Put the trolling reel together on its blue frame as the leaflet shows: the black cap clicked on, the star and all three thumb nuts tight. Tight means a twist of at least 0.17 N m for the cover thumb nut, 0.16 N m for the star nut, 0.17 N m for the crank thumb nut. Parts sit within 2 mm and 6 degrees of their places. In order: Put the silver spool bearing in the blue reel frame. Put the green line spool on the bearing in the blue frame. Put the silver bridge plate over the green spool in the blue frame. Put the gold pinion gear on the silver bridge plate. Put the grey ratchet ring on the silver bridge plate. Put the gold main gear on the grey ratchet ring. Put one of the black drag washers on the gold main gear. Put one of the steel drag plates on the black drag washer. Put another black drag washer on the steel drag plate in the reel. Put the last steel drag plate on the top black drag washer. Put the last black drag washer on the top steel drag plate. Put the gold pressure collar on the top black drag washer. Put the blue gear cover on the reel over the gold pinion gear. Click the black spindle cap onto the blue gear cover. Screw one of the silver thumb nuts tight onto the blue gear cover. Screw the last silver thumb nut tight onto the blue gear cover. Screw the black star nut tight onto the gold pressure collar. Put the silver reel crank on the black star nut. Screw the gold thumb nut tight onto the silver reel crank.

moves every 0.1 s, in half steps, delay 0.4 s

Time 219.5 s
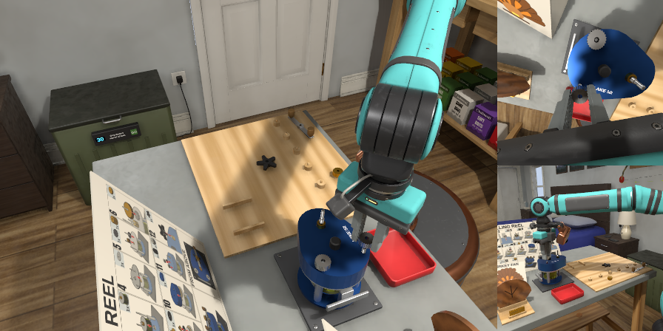C542 R539627341500600500423500564023

R501512503
hold
hold
hold
R501498503500544500500
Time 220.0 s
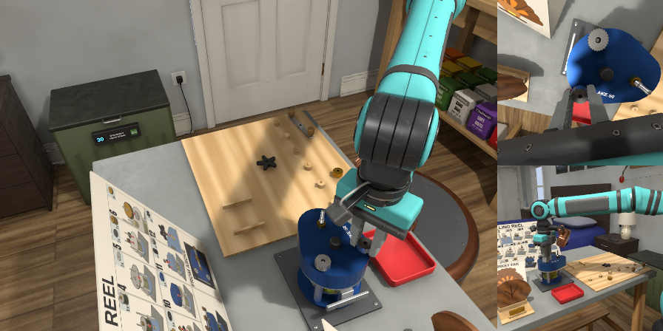C542 R540630341500600500423500564023

R501498503500588500500
R501498503500626500500
R501498503500640500500
R501498503500646500500
R501498503500648500500
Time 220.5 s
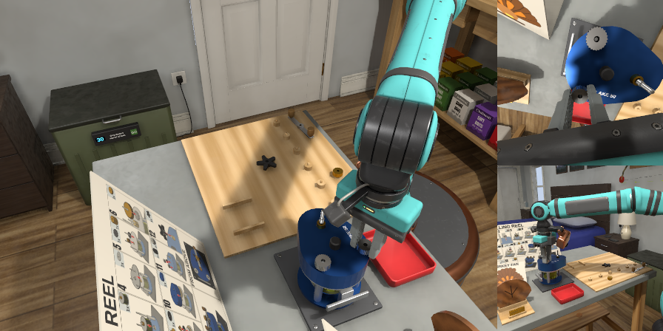C542 R540630341500600500435500576023

R501498503500648500500
R501498503500648500500
R501498503500648500500
R501498503500648500500
R501498503500650500500
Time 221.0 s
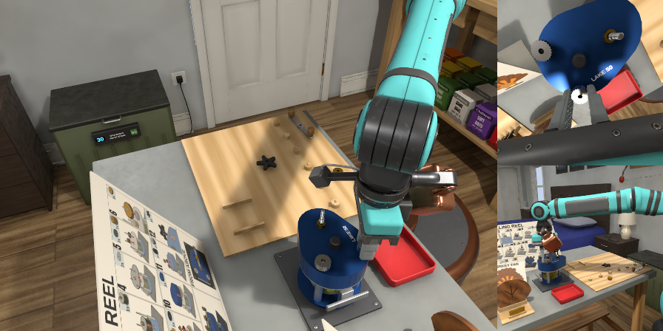C542 R540630341500600500526500596023

R501498503500648500500
R501498503502648501500
R501498503502648501500
R501498503500648500500
R501498503500646500500
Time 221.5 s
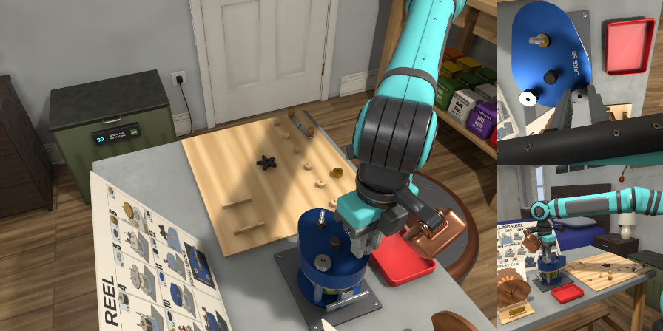C542 R540630341500600500598500519023

R501498503500646500500
R501498503500646500500
R501498503500648500500
R501498503500648500500
R501498503500648500500
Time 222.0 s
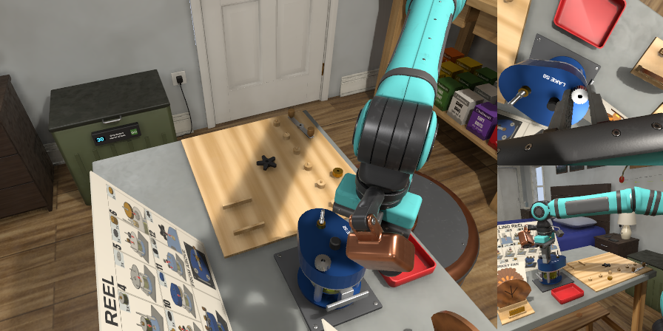C542 R539630341500600500576500434023

R501498503500648500500
R501498503500648500500
R501498503500646500500
R501498503500646500500
R501498503500646500500
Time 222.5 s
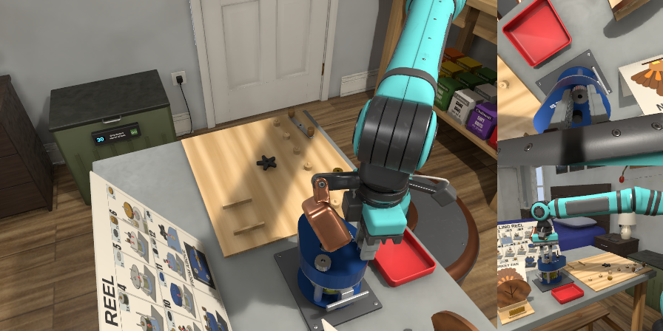C542 R539630341500600500485500401023

R501498503500648500500
R501498503500648500500
R501498503500628500500
R501498503500584500500
R501498503500544500500
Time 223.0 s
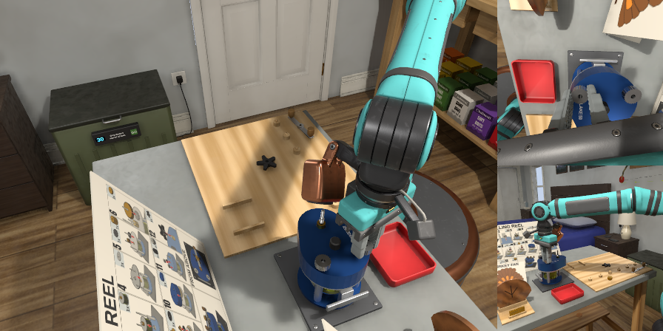C542 R539631341500600500408500460023

hold
hold
hold
hold
R501498503500500500515
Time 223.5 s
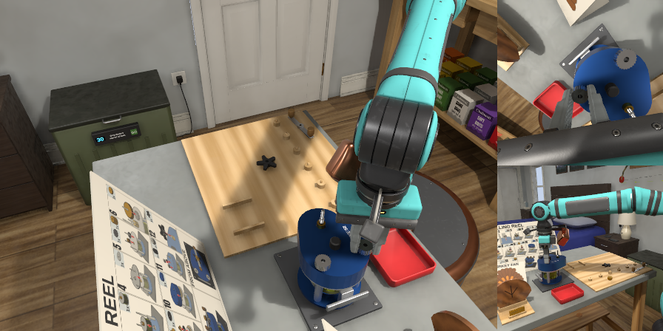C542 R540631341500600500401500516023

R501498503500500500509
hold
hold
R501496503500480500500
R501496503500438500500
